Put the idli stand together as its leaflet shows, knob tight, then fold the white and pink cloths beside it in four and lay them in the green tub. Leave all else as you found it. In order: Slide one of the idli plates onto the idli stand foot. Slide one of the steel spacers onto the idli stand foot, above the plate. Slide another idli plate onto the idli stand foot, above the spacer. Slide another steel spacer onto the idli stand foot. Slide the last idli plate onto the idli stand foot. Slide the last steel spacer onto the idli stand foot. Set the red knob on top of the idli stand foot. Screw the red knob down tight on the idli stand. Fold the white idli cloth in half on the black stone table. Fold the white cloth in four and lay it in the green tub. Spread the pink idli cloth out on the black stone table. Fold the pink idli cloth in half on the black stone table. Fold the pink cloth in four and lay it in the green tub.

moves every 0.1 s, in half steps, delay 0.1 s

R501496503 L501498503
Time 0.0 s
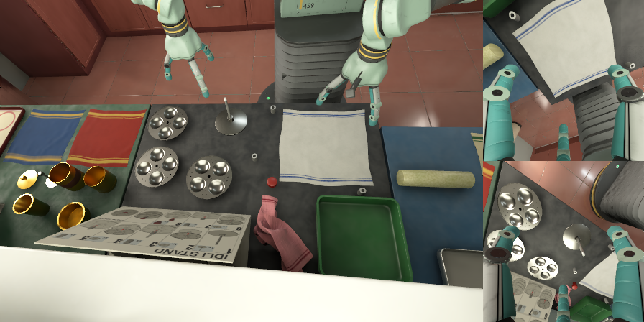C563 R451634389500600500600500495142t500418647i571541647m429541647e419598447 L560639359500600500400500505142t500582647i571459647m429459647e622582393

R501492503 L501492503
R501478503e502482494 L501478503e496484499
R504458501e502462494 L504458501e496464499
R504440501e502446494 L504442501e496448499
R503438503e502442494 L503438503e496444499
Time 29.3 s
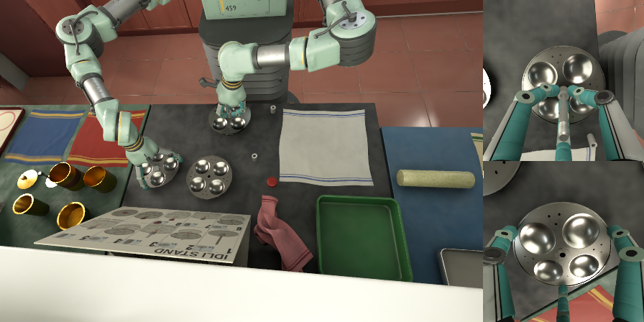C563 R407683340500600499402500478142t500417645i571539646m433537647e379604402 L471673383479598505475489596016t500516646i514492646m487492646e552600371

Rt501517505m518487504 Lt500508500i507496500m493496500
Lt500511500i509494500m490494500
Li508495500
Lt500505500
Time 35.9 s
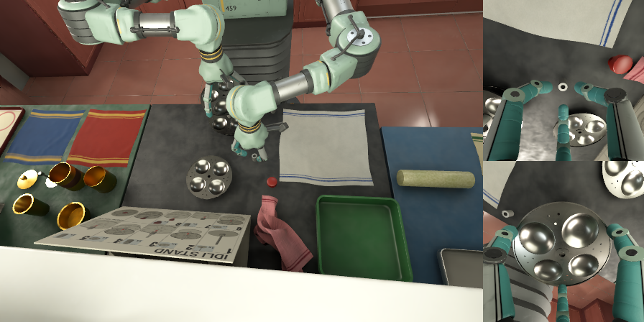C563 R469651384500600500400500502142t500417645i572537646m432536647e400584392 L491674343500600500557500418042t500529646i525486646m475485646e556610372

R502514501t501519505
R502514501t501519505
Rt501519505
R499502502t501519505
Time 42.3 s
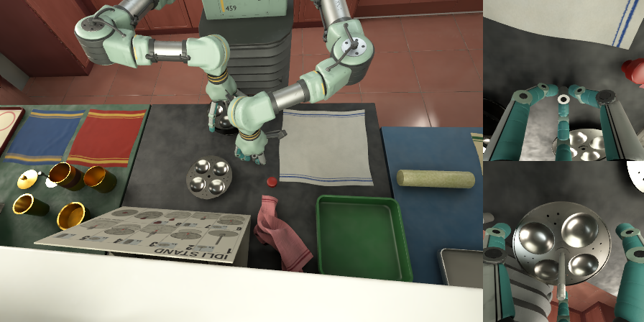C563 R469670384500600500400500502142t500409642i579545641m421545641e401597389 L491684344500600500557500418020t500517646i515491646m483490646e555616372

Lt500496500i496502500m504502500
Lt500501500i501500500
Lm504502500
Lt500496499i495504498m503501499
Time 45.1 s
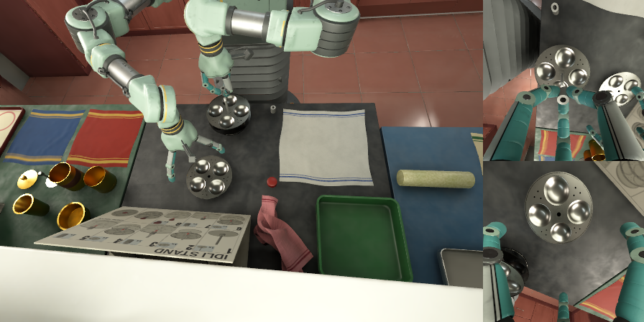C563 R446663336500600501400500499142t500405639i582547639m418547638e401592389 L471645383501600500557500418013t500514646i512492647m487493646e539593372

R544558467 L501498503
R527536484
hold
hold
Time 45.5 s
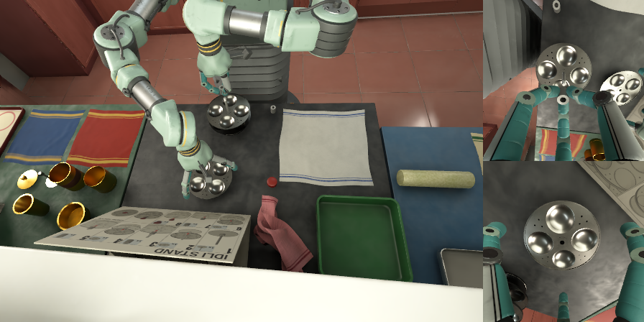C563 R453674329500600501400500499142t500405639i582547639m418547638e413601385 L470645384501600500557500418013t500514646i512492647m487493646e538593372

hold
hold
hold
L502510501e501516498
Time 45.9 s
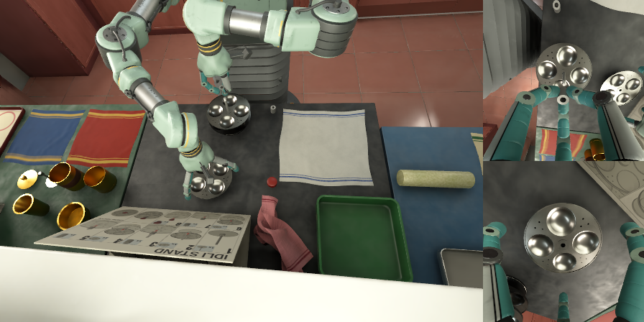C563 R453675328500600500400500499142t500405639i582547639m418547638e413601385 L470645384501600500557500418013t500514646i512492647m487493646e538593372

L502520501499500502500e503526497
L502528501e501534496
L502528501e503528497
L502524501
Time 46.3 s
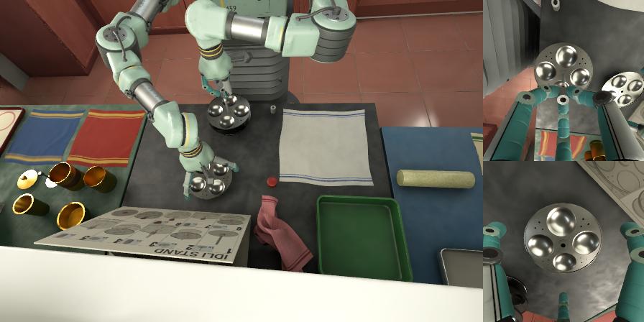C563 R453675328500600500400500499142t500405639i582547639m418547638e413601385 L470649383500600500557500418013t500514646i512492647m487493646e539596372

R501498503 L502518501
L502514501
L501512503
hold
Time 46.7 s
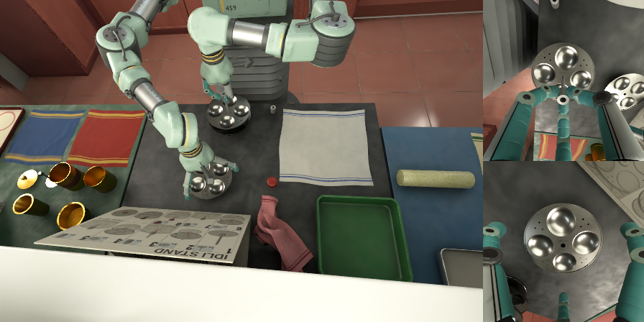C563 R453675328500600500400500499142t500405639i582547639m418547638e413601385 L470653383500600500557500418013t500514646i512492647m487493646e539599372

hold
hold
hold
L502518501
L502540501
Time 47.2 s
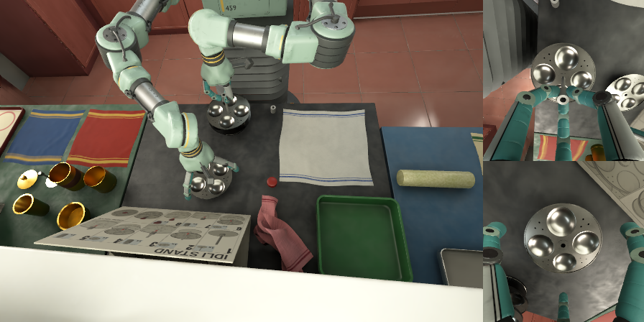C563 R453675328500600500400500499142t500405639i582547639m418547638e413601385 L470654383500600500557500418013t500514646i512492647m487493646e539600371

L502562501
L501568503
L501558503
L501542503
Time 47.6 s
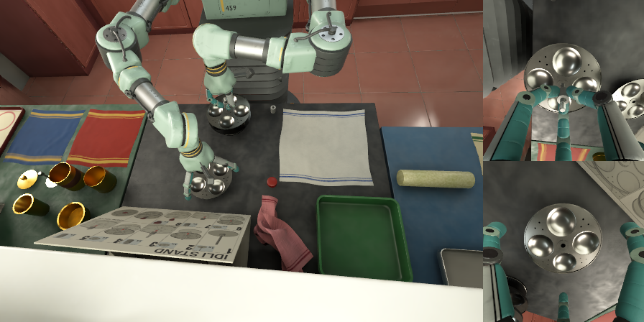C563 R453675328500600500400500499142t500405639i582547639m418547638e413601385 L470664383500600500557500418013t500514646i512492646m487493646e539606371

L501522503
hold
hold
Lt499495498i493504497m505502498
Lt500498499i498501499m502501499
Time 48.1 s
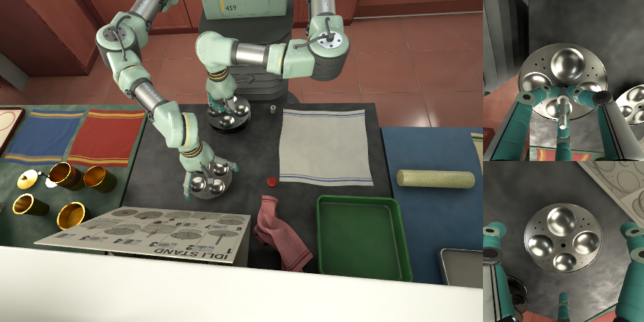C563 R453675328500600500400500499142t500405639i582547639m418547638e413601385 L470668383500600500557500418013t500514646i512492646m487493646e539610371

Lt500501500i501500500m499500500
Lt500502500i502499500m498499500
Lt500504500i503499500m497498500
Lt500504500i504498500m496498500
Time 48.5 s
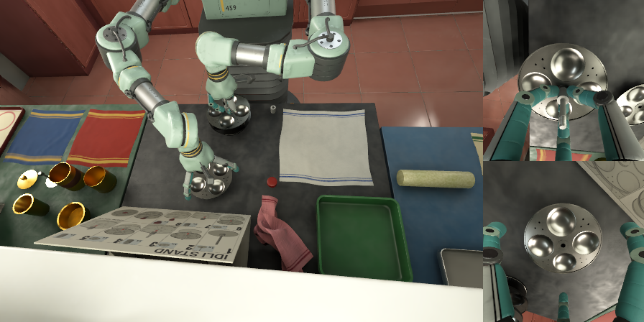C563 R453675328500600500400500499142t500405639i582547639m418547638e413601384 L470668383500600500557500418016t500515646i514491647m486492646e539610371

Lt500512500i510495500m490494500
Lt500511500i509495500
hold
Li504498500m497498501
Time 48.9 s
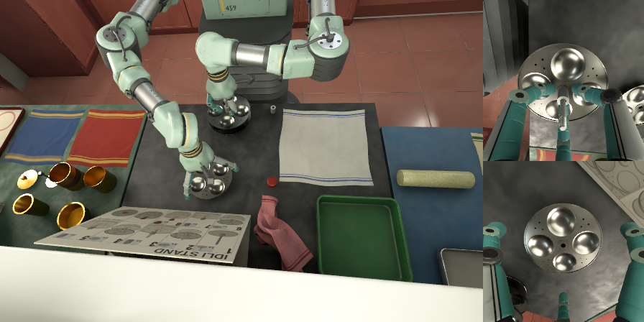C563 R453675328500600500400500499142t500405639i582547639m418547638e413601384 L470668383500600500557500418035t500526646i521487647m478487646e539610371

hold
Li501500500
L499494502
L499474502
L501450503
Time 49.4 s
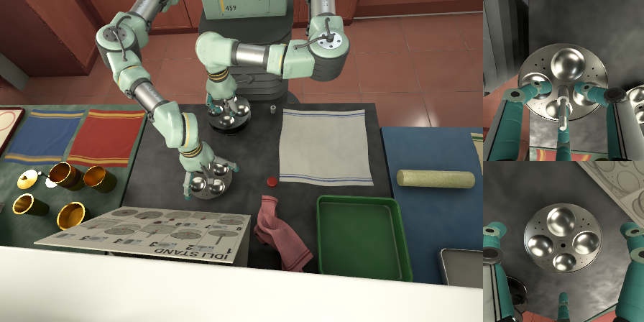C563 R453675328500600500400500499142t500405639i582547639m418547638e413601385 L470668383500600500557500418042t500529646i525485647m475485647e539610371

L502420501
L506402502
L527402507
L554420515
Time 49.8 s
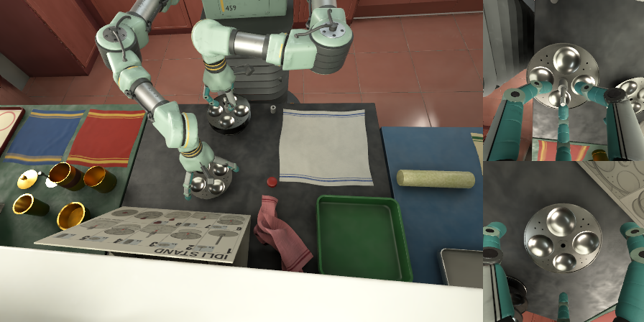C563 R453675328500600500400500499142t500405639i582547639m418547638e413601385 L470657383500600500557500418042t500529646i525485647m475485647e539602371

L592452522
L616482526
L632508528
L630526529
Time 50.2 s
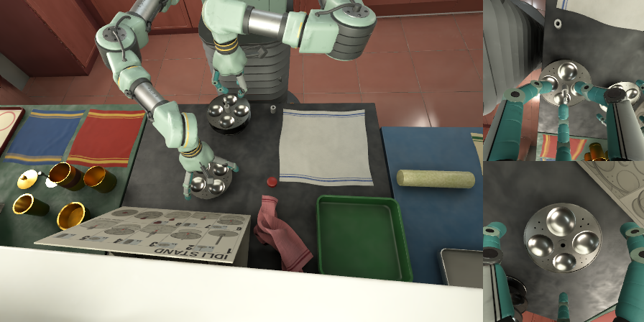C563 R453675328500600500400500499142t500405639i582547639m418547638e413601385 L483647386500600500557500418042t500529646i525485647m475485647e551596372

L610560524
L584592521
L559610514
L540606512
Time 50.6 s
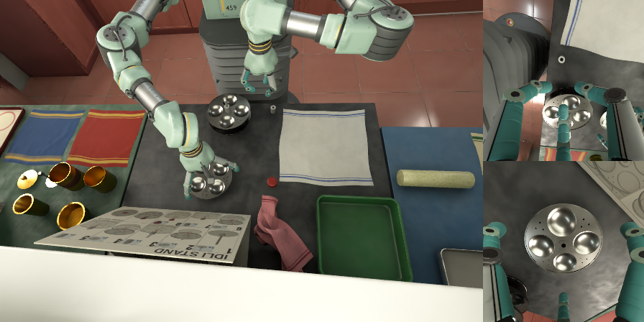C563 R454675328500600500400500499142t500405639i582547639m418547638e413601385 L502656390499600500557500418042t500529646i525485647m475485647e570603375

L529588508
L523566508
L513540505
hold
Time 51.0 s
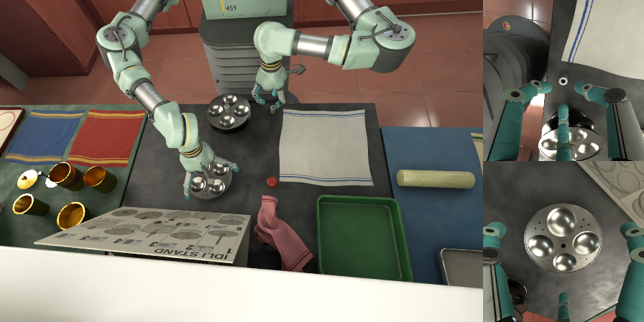C563 R453675328500600500400500499142t500405639i582547639m418547638e413601384 L508672391500600500557500418042t500529646i525485647m475485647e577614377

hold
hold
hold
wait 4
R501516503 L497510501
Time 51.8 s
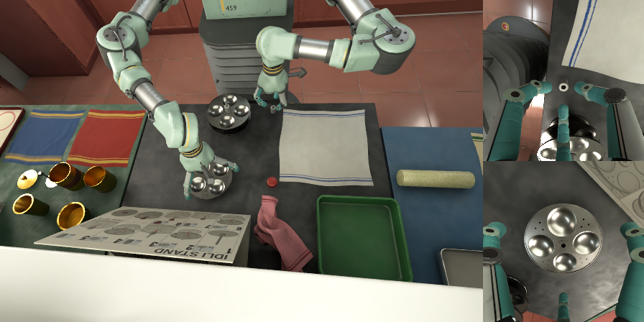C563 R453675328500600500400500499142t500405639i582547639m418547638e413601384 L509675391500600500557500418042t500529646i525485647m475485647e578615378

R502534501 L497524501
R501548503 L497536501
R499546502 L499536502
R499532502 L501534503
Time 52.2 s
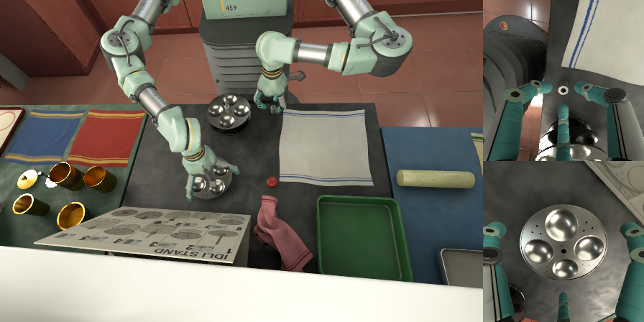C563 R454680328500600500400500499142t500405639i582547639m418547638e414604384 L509679391500600500557500418042t500529646i525485647m475485647e577618378

L501528503
L499518502
hold
L499502502
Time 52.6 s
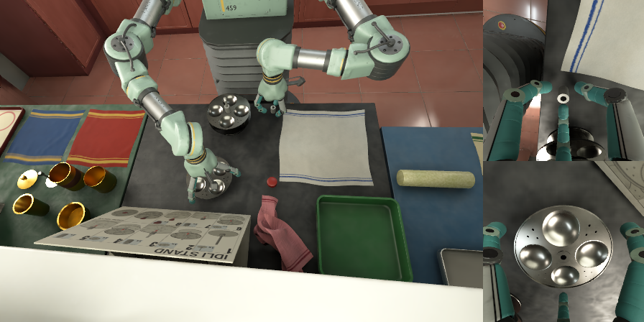C563 R454684328500600500400500499142t500405639i582547639m418547638e414607384 L509684391500600500557500418042t500529646i525485647m475485647e578621379

hold
hold
Rt500506504i497498503m502499502 Lt500497500i496502500m504503500
Rt500514508i490494507m509495507 Lt500496500i496503500m505503500
Rt500513507i489494507m510495507 Lt500496500i496503500m505503500
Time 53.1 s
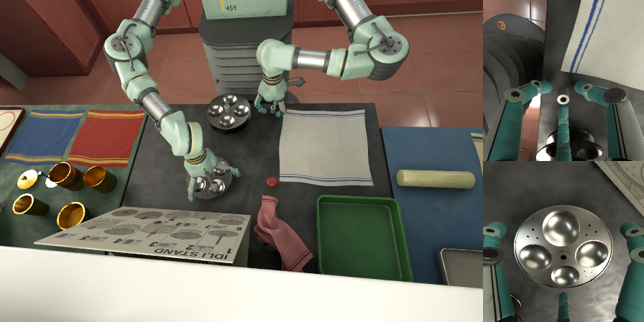C563 R454684328500600500400500499142t500406640i582547639m418547639e414607384 L509684391500600500557500418040t500528646i524486647m475486647e578622379

Rt500510504i489494505m511494506 Lt500496501i496503500m505503500
Rt500506501i491495503m510494503 Lt500496501i495502500m505503500
Rt500499499i495497501m509495501 Lt500495500i495502500m505503500
Rt500496498i493496503m506496503 Lt500494500i495502500m505503500
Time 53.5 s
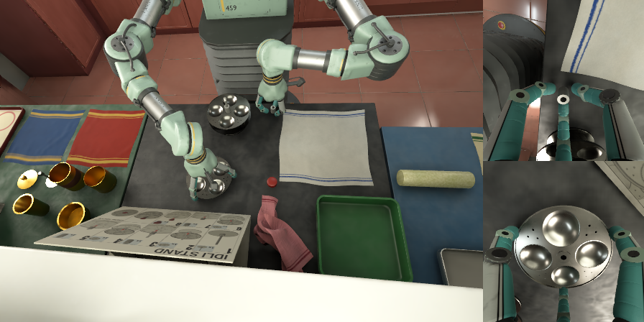C563 R454684328500600500400500499142t500419646i571541645m429541645e414607384 L509684391500600500557500418028t500523647i519489647m482490647e578622379

Rt500503501i486492505m512494505 Lt500494500i495503500m505503500
Rt500511504i479489506m519490507 Lt500494500i495503500m505503500
Rt500512504m520491506 Lt500494500i495503500m506503500
Lt500498499i498502499m503501499
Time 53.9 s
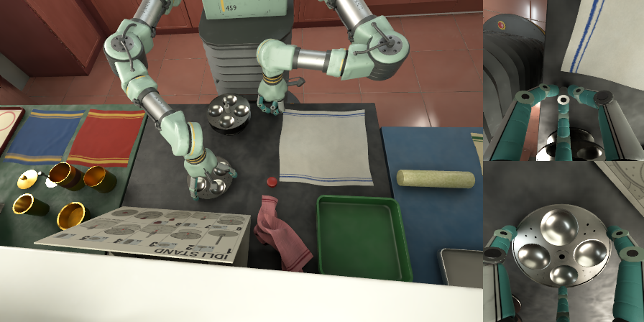C563 R454684328500600500400500499142t500417645i569538646m430539646e414607384 L509684391500600500557500418015t500516647i514492647m487493647e578622379

Lt500494496i492505495m508505495
Lt500489494i486509491m514509491
Rm519491505 Lt500486493i483510489m517510489
Li484509490m516510490
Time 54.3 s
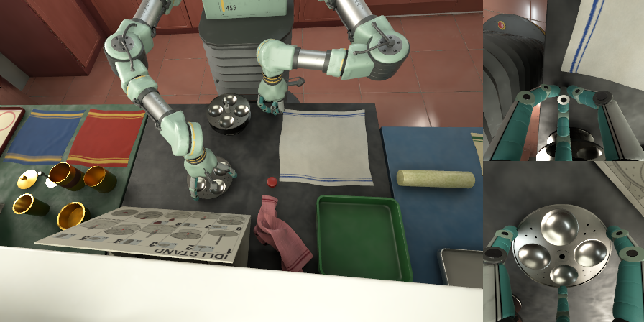C563 R454684328500600500400500499142t500417645i569538646m430539647e414607384 L509684391500600500557500418012t500515647i513493647m489493647e578622379

Lm515510490
Li485509491
hold
hold
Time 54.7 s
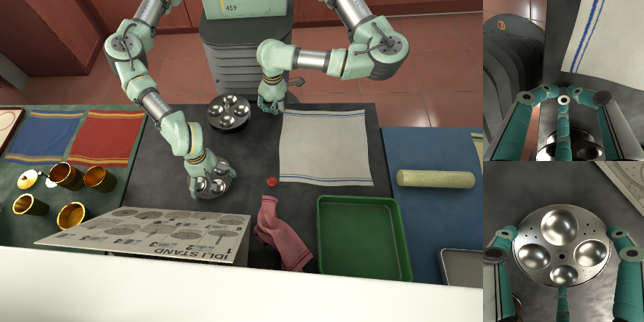C563 R454684328500600500400500499142t500417645i569538646m430539647e414607384 L509684391500600500557500418011t500514647i512493646m489493646e578622379

R497476508t500512504i481490505m518491505 L499478502t500490495i490507494m510507493
R498452512 L500456500
R495422521 L502430494
R494406536 L507418487m510508494
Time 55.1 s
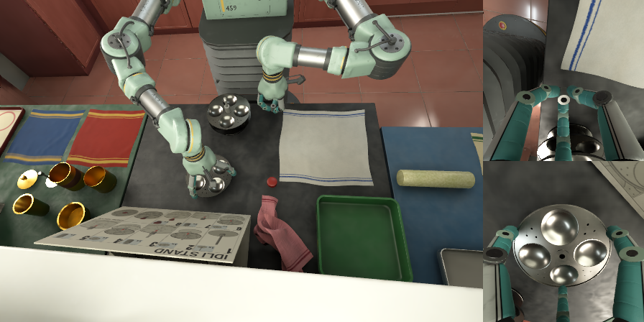C563 R453680329500600500400500499142t500418646i569538646m430539647e413605384 L509680391500600500557500418012t500515647i512493646m489493646e577620378

R488400559 L517414470
R483402579 L528418450
R479406596 L537428430
R477412607 L544436418
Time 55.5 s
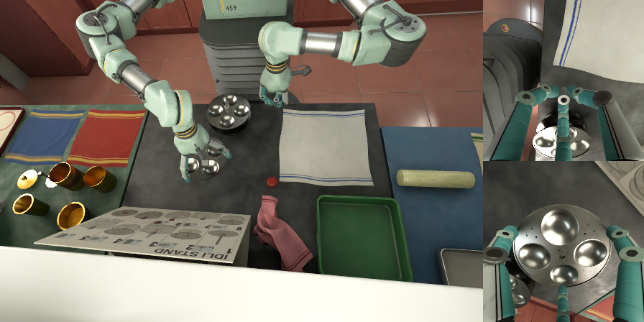C563 R451664339500600500400500499142t500418646i569538646m430539647e405594388 L512667385500600500557500418012t500515647i512493646m489493646e581610378

R477420613 L546442412
R476432617502502501500 L548444411
R475448619e432480548 L546444410
R473464618e437488548 L546446412
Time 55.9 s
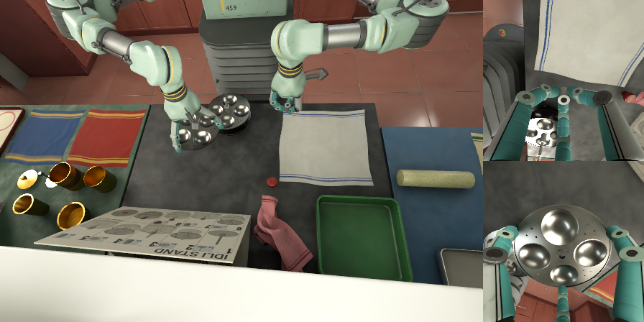C563 R447651357500600500400500499142t500418646i569538646m430539647e391584396 L520657370500600500557501418012t500515647i512493646m489493646e588601382

R475480614 L544446416
R476490610t500513504i482490505m517490505 L542450422
R479496595 L535458436
R485496573 L525468452
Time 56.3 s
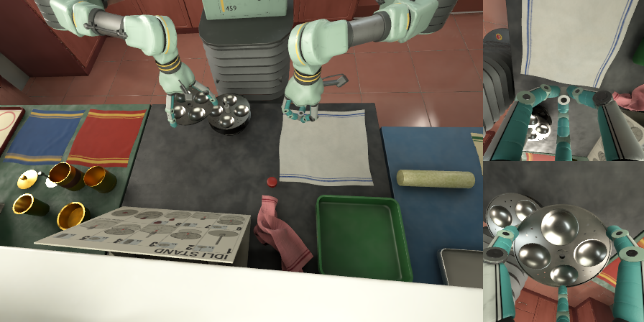C563 R443648376500600500400500500142t500418646i570538646m430538647e381582405 L527648356499600500557501418012t500515647i512493646m489493646e591595384

R491498543 L514480473
R496498522 L507490487m509509494
L503496499498500499500
hold
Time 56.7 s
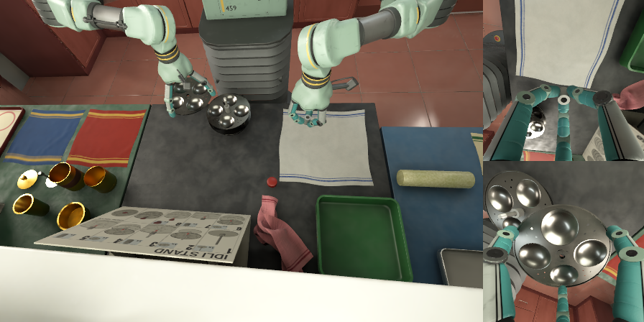C563 R441648383500600500400500500142t500418646i569538647m430538647e376582408 L530645350500600500557500418012t500515647i512493646m489494646e591592385

hold
R521498501500502500500
R542498502
R566498500
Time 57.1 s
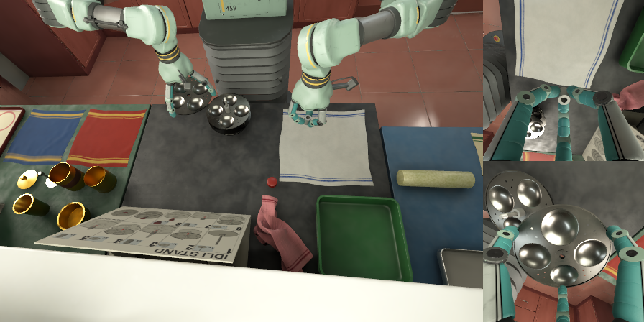C563 R443648384500600500400500500142t500418646i569538647m430538647e377582408 L530645351500600500557500418012t500515647i512493646m489494646e591592385

R578498500
R585500500499500497500
R586500503t500514504i483489505m516491505
R584500502
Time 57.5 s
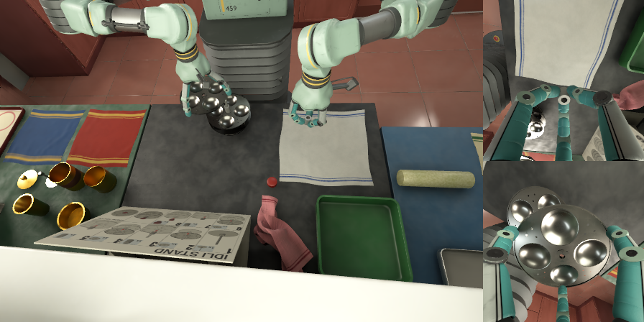C563 R456648383500600500400500501142t500418646i569538647m430538647e386582400 L530646350500600500557500418012t500515647i512493646m489494646e591592385

R578502502498502499500
R561510500
R540518501
R521516501
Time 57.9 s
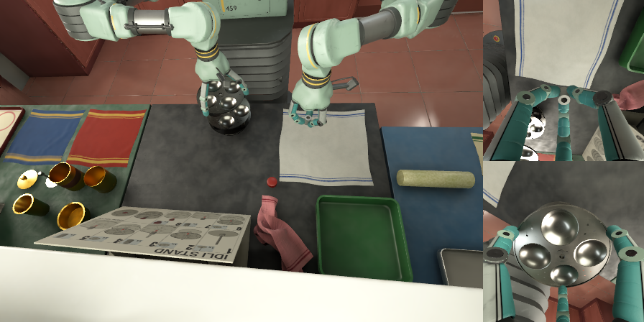C563 R468650383500600500400500502142t500418646i570538647m430539647e398583393 L530646350500600500557500418012t500515647i512493646m489494646e591592385

hold
hold
Li491507495
hold
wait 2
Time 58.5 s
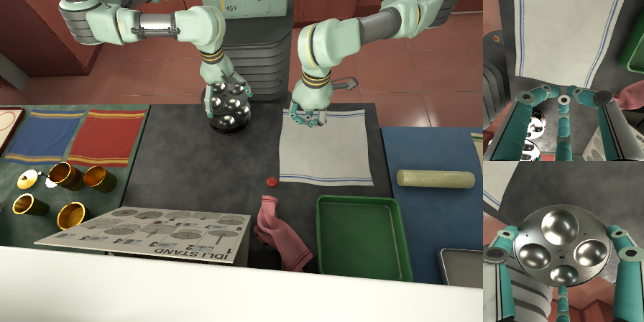C563 R470651383500600500400500502142t500418646i570538647m430539647e401584391 L530646350500600500557500418012t500515647i512493646m489494646e591592385

R497496503
hold
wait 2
R499504504
R499512504502498501500
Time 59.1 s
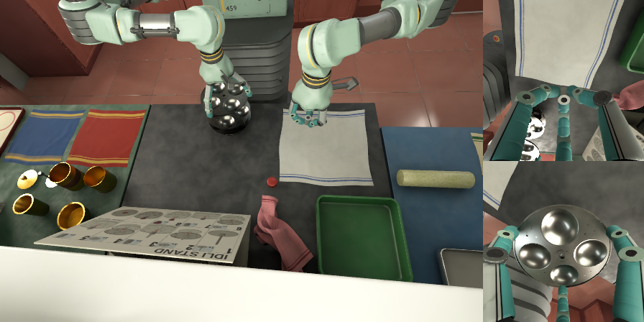C563 R470651383501600500400501502142t500418646i570538647m430539647e400584392 L530646350500600500557500418012t500515647i512493646m489494646e592592385

R499516504
R499516502
Ri484490504m515491504
hold
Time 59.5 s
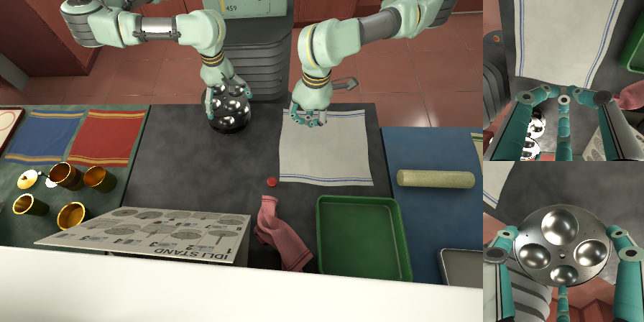C563 R470654383500600501400500501142t500418646i570538647m430539647e401586391 L530646350500600500557500418012t500515647i512493646m489494646e592592385

hold
R499498504
hold
R499502502
R499518502
R499538502
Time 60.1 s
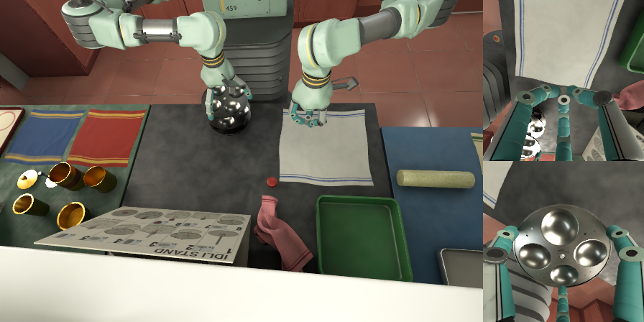C563 R470655383500600501400500501142t500418646i570538646m430539646e401586391 L530646350500600500557500418012t500515647i512493646m489494646e592592385

R499546504 Lt500489494i491508495m509508495
R499540504
R499524504
hold
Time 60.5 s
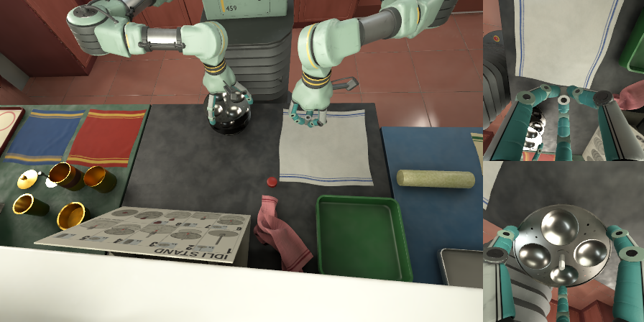C563 R470662383500600501400500501142t500418646i570538646m430539646e401591390 L530646350500600500557500418012t500515646i513493646m489494647e592592385

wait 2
Rt500511503i488492504m510493504
Rt500504501i496497501m503498501
Rt500499500i501500500m499500500
Rt500498500i502501500m498501500
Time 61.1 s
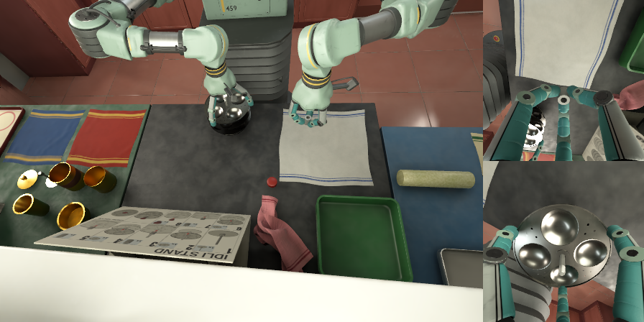C563 R470663383500600501400500501142t500416645i572539646m428539646e401592390 L530646350500600500557500418012t500515646i513493646m489494647e592592385

Rt500497499i502502500m497502499
Rt500496498i503502499m497502498
Rt500493495i507505495m494505495
Rt500495497i506505496
Rt500497498i504504497
hold
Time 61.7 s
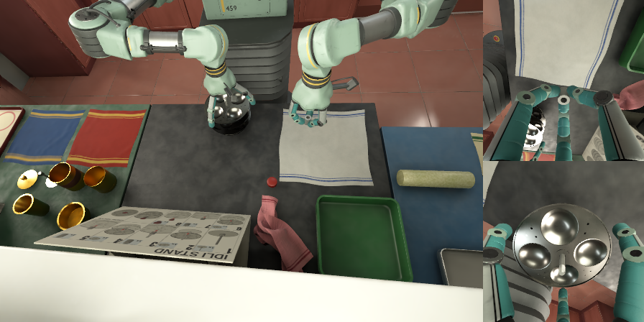C563 R470663383500600501400500501142t500409642i578543643m423544642e401592390 L530646350500600500557500418012t500515646i513493646m489494647e592592385

hold
Rm500501500
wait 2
R499472502t500510505i491495505m506497504 L478496514
R497444501t500513506i488494505m510494506 L453496526
R491412501499500497500i489494504m510494505 L420496546
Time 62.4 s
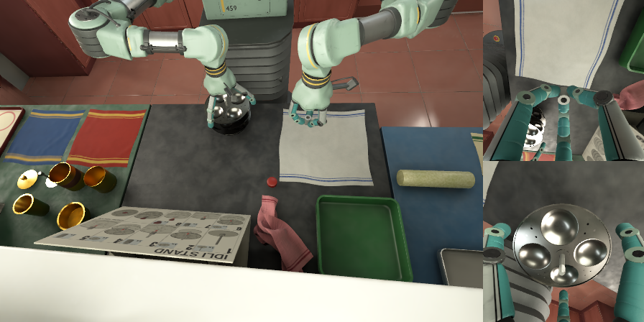C563 R470663384500600501400500501142t500411642i577544643m422545642e401592390 L530646351500600500557500418012t500515646i513493646m489494647e591592385

R478400507498500493500t500506501i492496501m509495502 L397496559
R444416514495500473500t500503500i489493500m511494500 L381496568
R405444522491500452500t500503500i489494500m510494500 L374496570
R379476525490500439500t500507500i489494500m510494500 L370498573
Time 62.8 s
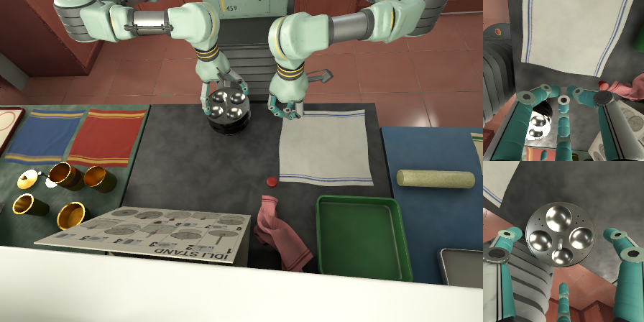C563 R467648384505600499400505500133t500423647i563536647m436537647e395583395 L514645359500600499557500418012t500515646i513493646m489494647e581592380

R376492528488500437500t500510500i489494500m511494500 L370498573
R394504524492504438500t500510500i489494500m511494500 L378498569
R414512521495506437500t500509500i489494500m511494500 L388496566
R431520516498508434500t500508500i489494500m511494500 L395498563
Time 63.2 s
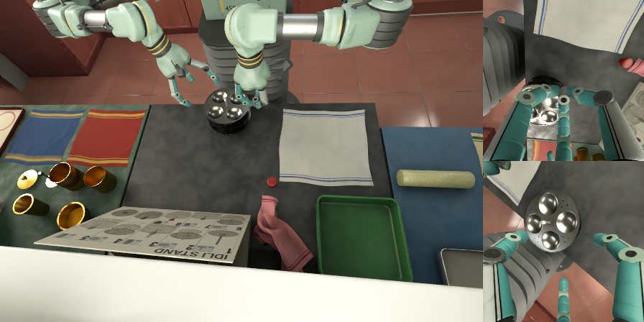C563 R448645388540591493408540499105t500433647i549528646m449530646e362597421 L492645371500600499557499418012t500515646i513493646m489494647e562593374

R435526515497508431500t500509500i489494500m510494500 L403498559
R436530513497510431500t500509500i490494500m510494500 L417498549
R436534513497510431500t500510500i490494500m510494500 L435496541
R438536514497510431500t500510500i490494500m510494500 L462498525
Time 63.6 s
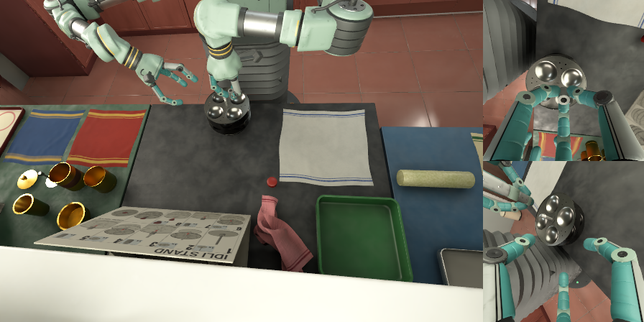C563 R437649390572569490431572502079t500444647i536521646m462523647e349609449 L475645381500600499557499418012t500515646i513493646m489494647e544593372

R442536514497510431500t500510500i490494500m510494500
R445534512496510433500t500512500i490494500m510494500
R452528509496510439500t500512500i491494500m510494500
R466518505496506458500t500513500i496497500m504497500
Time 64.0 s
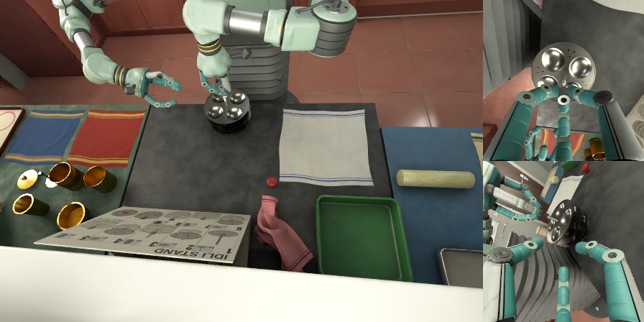C563 R427654392592535485465594504051t500458647i524514647m474515647e346614464 L470645384500600500557500418012t500515646i513493646m489494647e539593372

R484506503t500513500i497498500m505497500
R499498504498500493500t500513500i498499500
Rt500502499i495497499m505497499
Rt500505497i490495496m510494496
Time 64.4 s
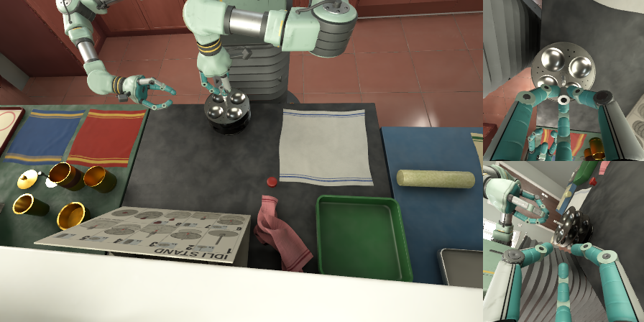C563 R422656392597518481483598503031t500474647i519511647m480511647e347616465 L470645383500600500557500418012t500515646i513493646m489494647e539593372

Rt500503499i498499499m502499499
Rt500508498i495497497m506497497
R504496501t500511497i491495495m509495495
Rt500499501i505503502m496503502 L504498501
